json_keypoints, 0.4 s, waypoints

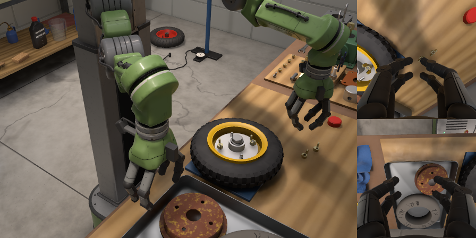R 426 -465 978, 0 1 -100, 1 100 1, 72, tips 19 -44 147, 18 44 147, -18 44 147, -18 -44 147. L 584 -16 931, -1 0 -100, 77 63 -1, 14, tips 19 15 146, 18 -16 147, -18 -15 146, -18 15 146. Base. Camera 770 -876 1566, -45 65 -61, 82 57 0
{"right": {"points": [426.1, -465.7, 1097.7, 425.8, -510.9, 977.3, 426.6, -418.7, 978.0], "thumb": [18.8, -43.9, 146.6], "index": [18.4, 44.2, 146.7], "middle": [-18.4, 44.1, 146.7], "ring": [-18.4, -43.7, 146.7]}, "left": {"points": [585.2, -16.7, 1051.2, 597.2, -5.5, 931.1, 570.6, -27.4, 931.4], "thumb": [18.6, 14.9, 146.4], "index": [18.4, -15.5, 146.8], "middle": [-18.4, -14.9, 146.4], "ring": [-18.4, 15.4, 146.4]}, "base": [0.0, 0.0, 0.000]}

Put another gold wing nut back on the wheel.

{"right": {"points": [425.9, -465.9, 1097.6, 425.6, -511.1, 977.3, 426.3, -418.9, 978.0], "thumb": [18.8, -43.2, 146.8], "index": [18.4, 44.4, 146.7], "middle": [-18.4, 44.2, 146.7], "ring": [-18.4, -43.3, 146.8]}, "left": {"points": [619.7, 24.6, 1028.1, 636.8, 27.7, 908.1, 602.6, 22.9, 908.1], "thumb": [18.5, 14.2, 146.3], "index": [18.4, -15.8, 146.9], "middle": [-18.4, -15.2, 146.4], "ring": [-18.4, 16.0, 146.9]}}
